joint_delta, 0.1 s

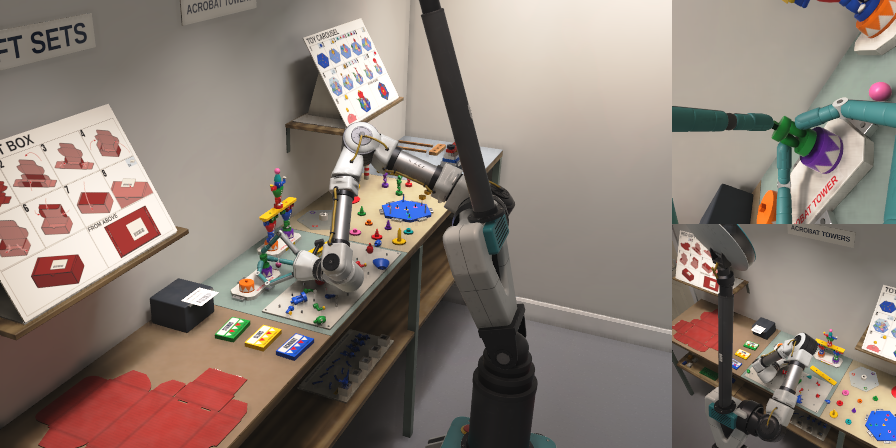R joints 133 0 -129 117 -154 104 136, 720 -4 58, 99 -12 -5, -6 -1 -100, 24, tips 0 -18 166, 16 9 167, -16 10 167. Torso joints 128. Camera -229 1682 1002, 35 -84 -40, -92 -39 0

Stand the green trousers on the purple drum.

R500500499500500500500485t500502499i497499499m503499499
